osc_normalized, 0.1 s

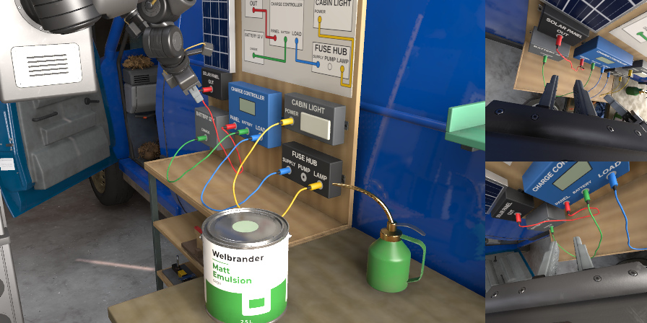R 446 39 1120, 57 41 -71, 0 -87 -50, 27. L 456 261 1212, 53 -29 -80, 0 -94 34, 27. Base. Camera -141 -1157 1387, 49 81 -33, 85 -52 -1

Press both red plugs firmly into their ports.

done
